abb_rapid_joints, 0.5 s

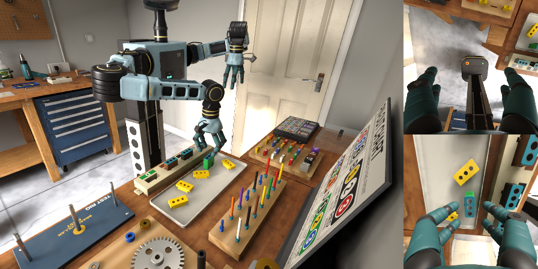R joints 88 61 -96 110 -93 83 53, 448 -249 82, -1 1 -100, -100 5 1, 39, tips 19 -28 131, 19 28 131, -19 28 131, -19 -28 131. L joints 103 31 -81 105 -75 102 -13, 408 68 261, 0 0 -100, 0 -100 0, 112, tips 19 66 131, 19 -66 131, -19 -66 131, -19 66 131. Torso joints 743. Base. Camera 738 -850 482, -42 78 -46, 88 48 2
T_ROB_R: MoveAbsJ [88.0,60.6,-96.1,109.9,-93.2,82.8,52.6], vmax, fine, tool0;
T_ROB_R: g_MoveTo 39.4;
T_ROB_R: Set_thumb [18.6,-27.8,131.1];
T_ROB_R: Set_index [18.6,27.9,131.0];
T_ROB_R: Set_middle [-18.6,27.9,130.9];
T_ROB_R: Set_ring [-18.6,-27.7,130.9];
T_ROB_L: MoveAbsJ [103.1,30.6,-80.9,105.4,-74.7,101.9,-12.8], vmax, fine, tool0;
T_ROB_L: g_MoveTo 111.7;
T_ROB_L: Set_thumb [18.5,66.1,131.0];
T_ROB_L: Set_index [18.6,-66.1,131.0];
T_ROB_L: Set_middle [-18.6,-66.1,131.0];
T_ROB_L: Set_ring [-18.6,66.1,131.0];
Set_torso [743.4];
Set_base [0.0,0.0,0.0];

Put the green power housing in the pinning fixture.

T_ROB_R: MoveAbsJ [85.1,60.3,-95.2,109.1,-95.6,81.8,52.1], vmax, fine, tool0;
T_ROB_R: g_MoveTo 37.7;
T_ROB_R: Set_thumb [18.6,-25.3,131.1];
T_ROB_R: Set_index [18.6,25.4,131.0];
T_ROB_R: Set_middle [-18.6,25.4,130.8];
T_ROB_R: Set_ring [-18.6,-25.3,130.9];
T_ROB_L: MoveAbsJ [103.0,30.8,-81.4,105.8,-74.9,101.4,-12.7], vmax, fine, tool0;
Set_torso [747.6];
